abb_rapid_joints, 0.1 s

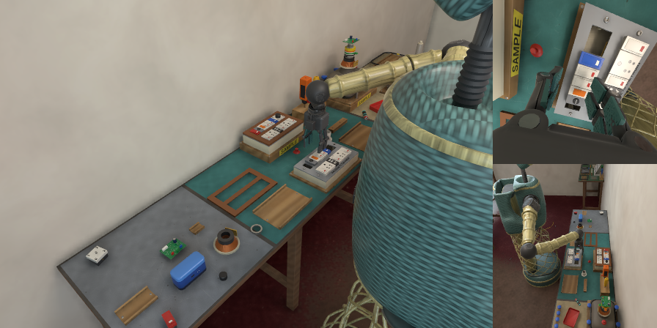R joints 124 99 39 128 -107 -81 -42, 451 -527 102, -1 -4 -100, -96 27 0, 53. Torso joints 719. Camera 124 647 933, 38 -70 -61, -89 -44 -6
MoveAbsJ [123.6,99.3,39.4,127.9,-106.6,-81.1,-42.0], vmax, fine, tool0;
g_MoveTo 52.7;
Set_torso [718.5];

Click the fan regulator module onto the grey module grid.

MoveAbsJ [126.1,89.9,33.6,128.0,-104.3,-75.8,-35.3], vmax, fine, tool0;
Set_torso [717.4];
